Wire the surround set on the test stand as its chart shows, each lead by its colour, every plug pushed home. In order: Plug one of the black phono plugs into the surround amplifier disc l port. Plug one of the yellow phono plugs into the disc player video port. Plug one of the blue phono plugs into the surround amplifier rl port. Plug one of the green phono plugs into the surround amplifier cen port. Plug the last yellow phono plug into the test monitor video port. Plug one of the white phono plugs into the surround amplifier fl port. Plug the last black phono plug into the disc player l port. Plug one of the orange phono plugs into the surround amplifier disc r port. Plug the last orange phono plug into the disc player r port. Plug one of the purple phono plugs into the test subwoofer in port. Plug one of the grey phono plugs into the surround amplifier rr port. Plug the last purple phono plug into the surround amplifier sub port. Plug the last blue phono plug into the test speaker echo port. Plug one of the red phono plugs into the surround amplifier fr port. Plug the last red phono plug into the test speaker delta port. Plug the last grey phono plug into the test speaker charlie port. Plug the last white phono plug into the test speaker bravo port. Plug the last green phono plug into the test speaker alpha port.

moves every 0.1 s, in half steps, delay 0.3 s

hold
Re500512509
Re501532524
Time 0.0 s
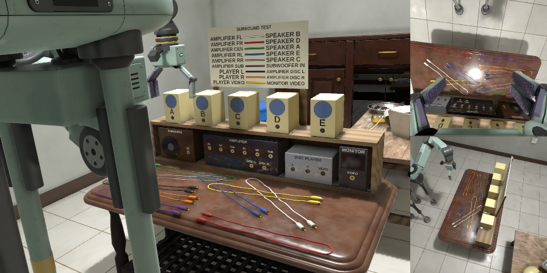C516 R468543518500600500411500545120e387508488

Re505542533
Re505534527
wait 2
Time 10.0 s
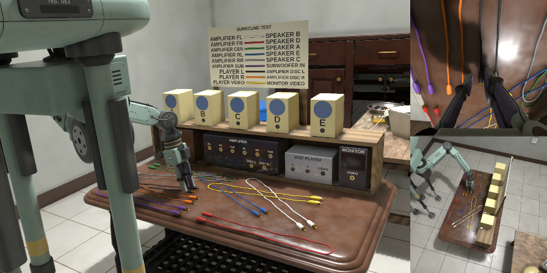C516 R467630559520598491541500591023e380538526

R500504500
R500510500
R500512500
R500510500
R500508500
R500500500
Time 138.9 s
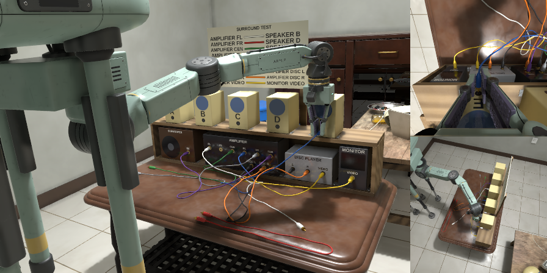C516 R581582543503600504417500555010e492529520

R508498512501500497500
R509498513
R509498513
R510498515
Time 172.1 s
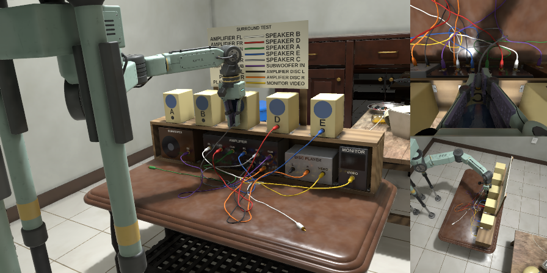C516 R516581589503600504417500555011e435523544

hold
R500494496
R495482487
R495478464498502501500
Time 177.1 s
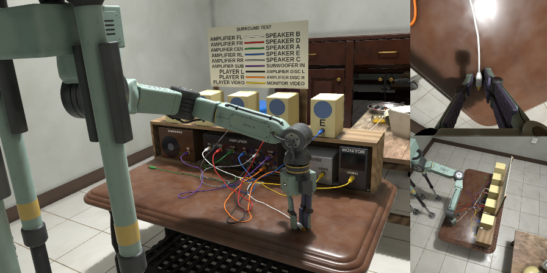C516 R552632488501600496595500532023e473550531

hold
hold
hold
hold
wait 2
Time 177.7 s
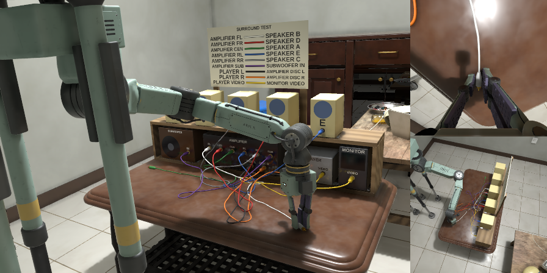C516 R552632488501600496595500532012e473550531

hold
R500490500
R500474500
R499448503
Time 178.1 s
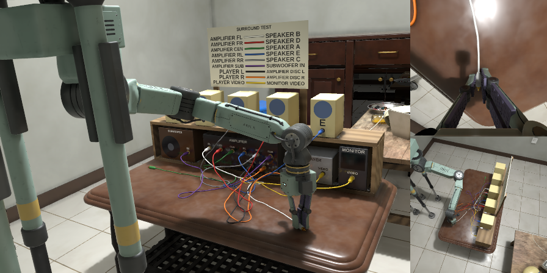C516 R552632488501600496595500532011e473550531

R496422506501498502500e496454513
R487408518501490502500
R473404536500480500500
R460412558498468501500
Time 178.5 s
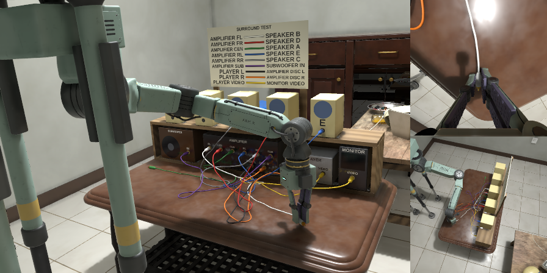C516 R552628488502600496595500531011e473547532

R448432574498456501500e426462531
R442454581498448501500
R440466584499446503500
R440472584499446503500
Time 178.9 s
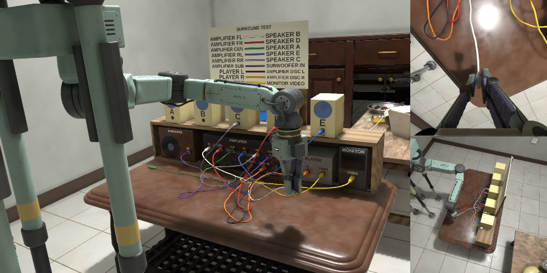C516 R547606496502600497589499545011e465537538

R439476587500446500500e414484512
R440478586500446500500e419482507
R440480586501446502500e423486503
R440482586501448502500e428492498
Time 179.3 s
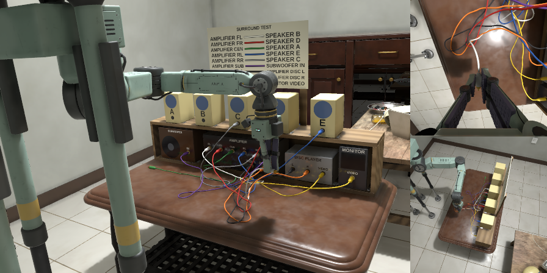C516 R534597514503600497564500577011e446533543

R440484586500448500500e428490496
R441484588500444500500
R441484588500444500500
R442480585500448500500
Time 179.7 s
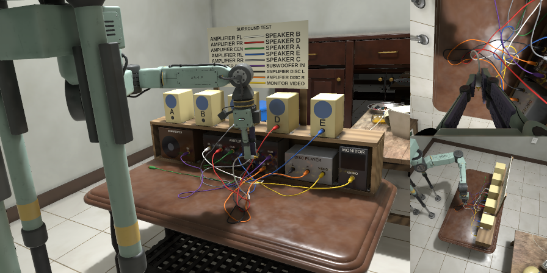C516 R520593533504600499529500596011e428530544

R442484585501446502500e453484490
R441484588501444502500
R443484587502446499500
R446484588502446499500
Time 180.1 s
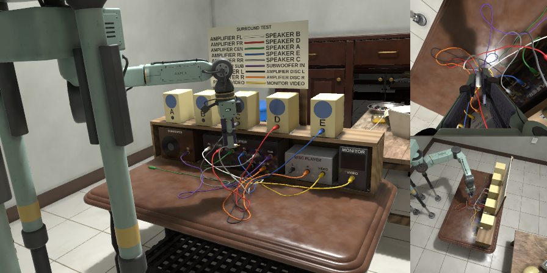C516 R508589552505600500487501599011e414529542

R446484588501446502500e481490494
R445484591501448502500e489486496
R446486592503452501500e495488498
R447488599503458501500e505490502
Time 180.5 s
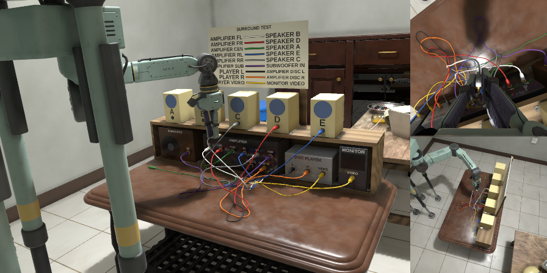C516 R495585572505600502447501585011e407527540

R455490601502472499500e519494506
R473494588502486499500e529498508
R493498566e539494511
R506500539e534494510
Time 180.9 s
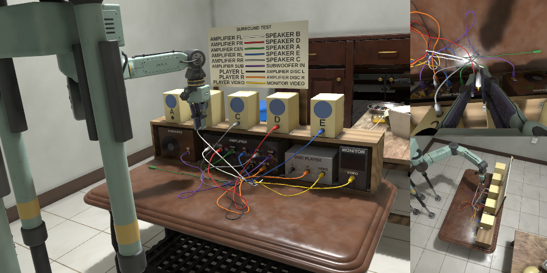C516 R483582593503600503420500560011e406524540

R508500516e515502504
Re503500501
hold
hold
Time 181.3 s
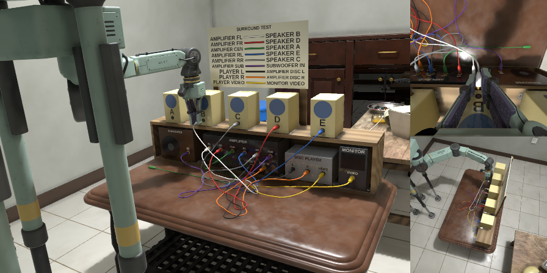C516 R480582607503600504416501554011e413524542

hold
R501500502
R503500505
R505500509
R507500510
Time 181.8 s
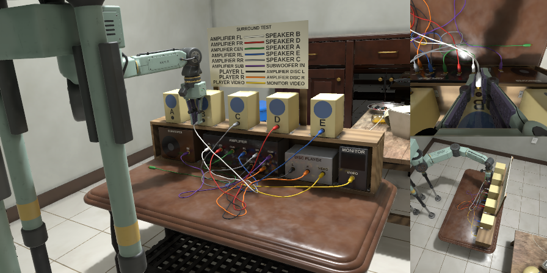C516 R480582608503600504416500555011e413524542

R507500510
R507500510
R507498510
R507498510
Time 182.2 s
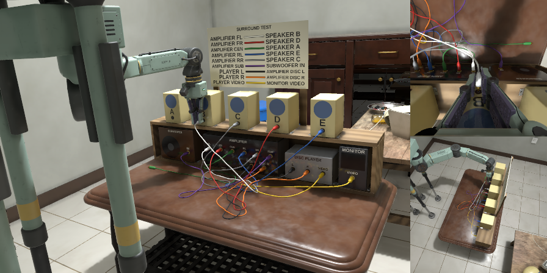C516 R481582609503600504416500555011e416524542

R508500512
R508500512
R509500513
R509500513
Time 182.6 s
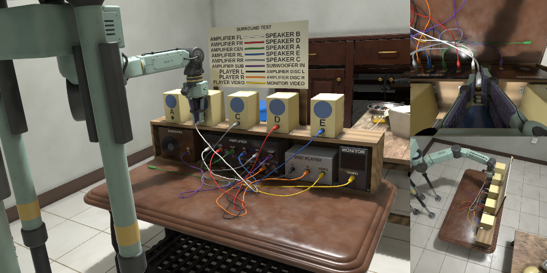C516 R482581611503600503416500555011e419524543

R507500510
R508500512
R510500515
R500500500502500499500
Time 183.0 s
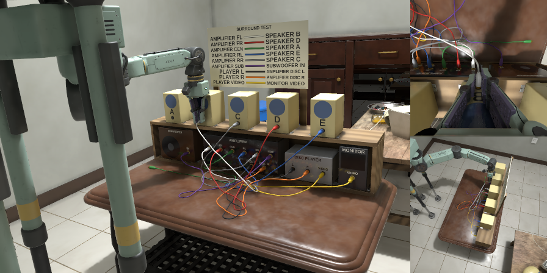C516 R483581612502600503416500555011e421524543

R500500500504500498500
hold
hold
hold
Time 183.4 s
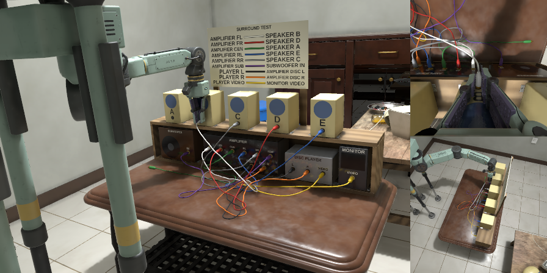C516 R483582612502600503416500555011e421524543

hold
R502500499502500499512
hold
R500498500502500499500
hold
R499500503
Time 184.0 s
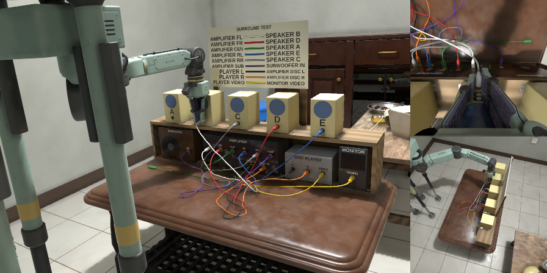C516 R483582612502600504416500555012e420524543

hold
R500494500
R496482496498500501500
R481474489498496501500
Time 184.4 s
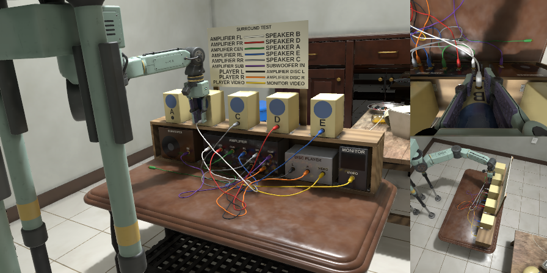C516 R483581612503600504416500555023e420524543

R458476483498488501500
R436490485500476500500
R429514498500460500500e444500486
R433536509498446501500
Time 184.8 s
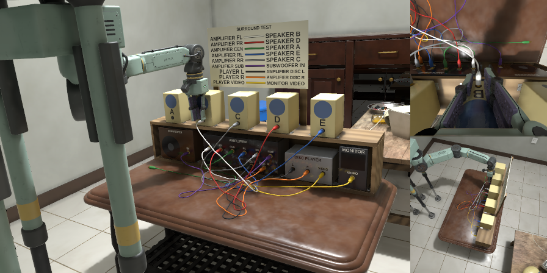C516 R482579611502600504416500554023e418523543

R437544516498440501500
R438546520500440500500
R437546521500440500500
R439546522500440500500e484516495
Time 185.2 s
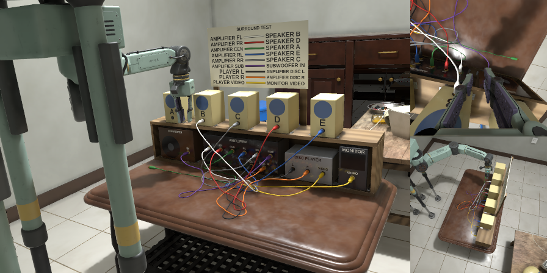C516 R467580610501600504404500527023e406523540

R439548522500440500500
R440546523500442500500
R440548523500440500500
R439548526500440500500
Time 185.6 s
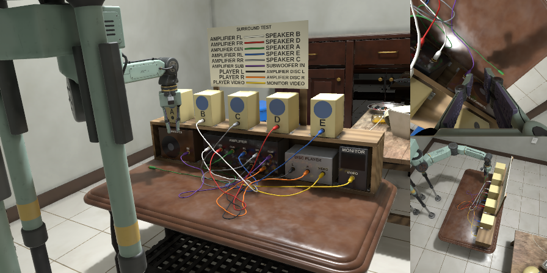C516 R453591614499600504402500481023e401528538

R441550525500442500500e504518498
R441554525501444502500
R443558524501450502500
R449560519500464500500
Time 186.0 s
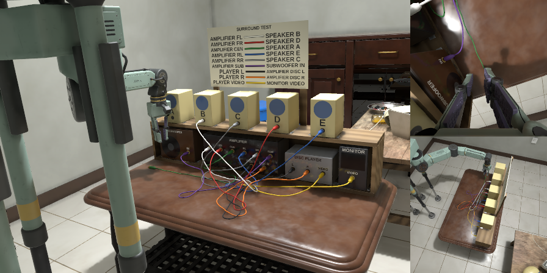C516 R440601620498600502420500440023e401534538

R464550514502482499500
R483532506
R495514503501500502500
hold
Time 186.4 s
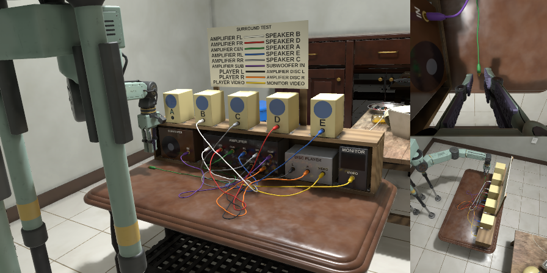C516 R429612624497600501445499417023e404540538

hold
hold
hold
R507516496
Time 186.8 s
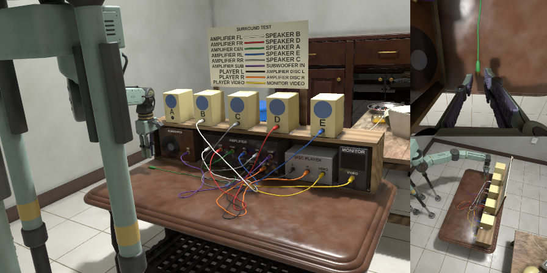C516 R425618626497600501449500414023e406542538

R514534493
R516548492500502500500
R512550496
R506542499
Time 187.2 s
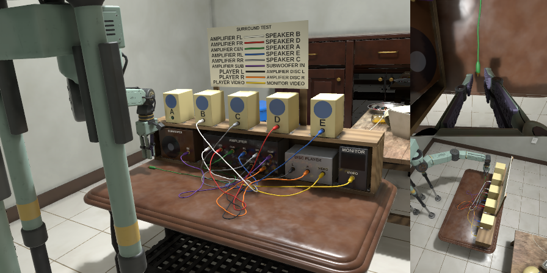C516 R426620625497600502449500414023e405543538

R504532498
R500518500
R498510501
hold
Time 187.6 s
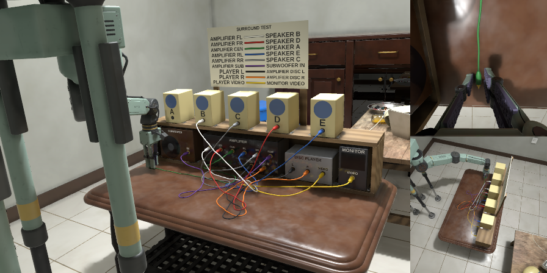C516 R429630624497600501448500415023e409548538

hold
hold
R500500500500500500477
hold
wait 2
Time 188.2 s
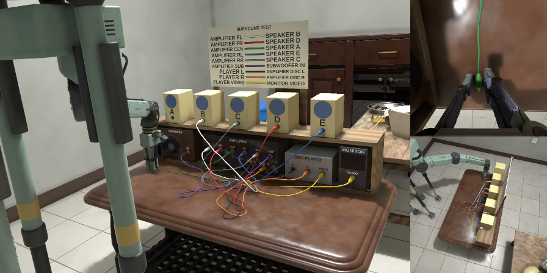C516 R428632625497600502448500414023e410550538

hold
hold
hold
hold
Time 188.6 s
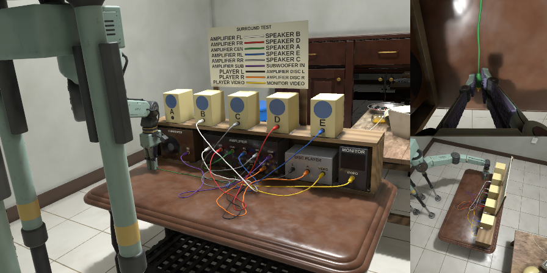C516 R428632625497600502448500414011e410550538

R500492500
R500478500
R500456500500508500500e479474499
R499436498500524500500e467460497
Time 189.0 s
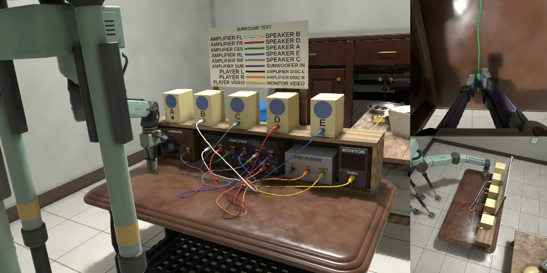C516 R428632625497600502448500414010e410550538

R498426496500540500500
R497428495500554500500
R500430496500562500500
R503432496498564501500
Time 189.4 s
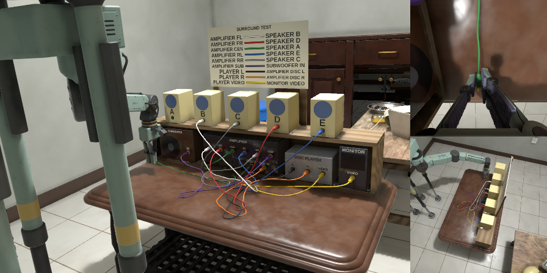C516 R428623624497600503441500419010e405544538

R505434497498564501500e487462497
R513438498500564500500e491464500
R520438499500564500500e498468501
R529442499500566500500e504470503
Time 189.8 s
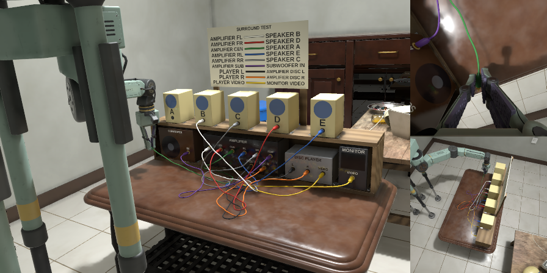C516 R428607623498600504412500453010e398537537

R533446499500564500500e510470506
R536448500500564500500
R541450506500562500500
R547458514499558498500
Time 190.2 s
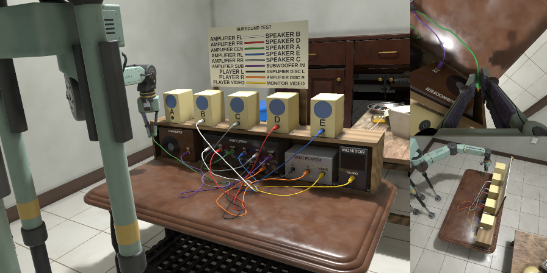C516 R432595623500600505400500495010e397529537

R544472525500542500500
R531490531500520500500
R520500526502506499500
R509502513503502501500
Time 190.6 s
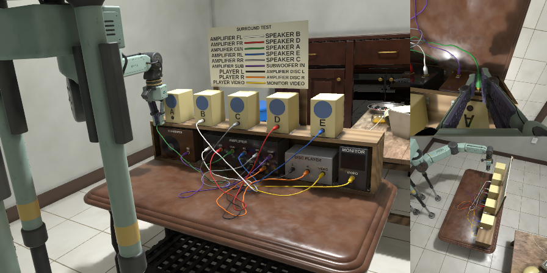C516 R442583624503600504412500547010e404525539

hold
hold
hold
hold
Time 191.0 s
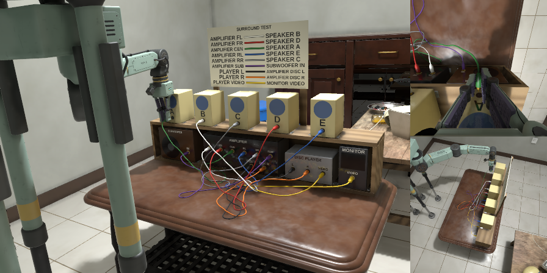C516 R447582629503600504417500555010e414524542

hold
R502500504
R503500510
R505500511
R506500508
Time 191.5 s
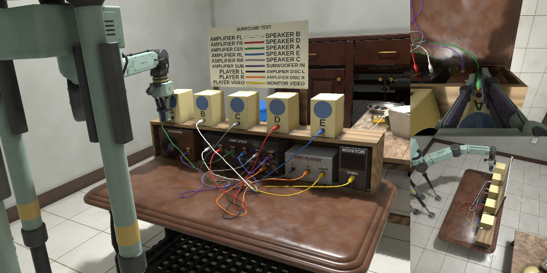C516 R447582629503600505416500555010e413524542

R505498509
R507498510
R508498512
R508498512
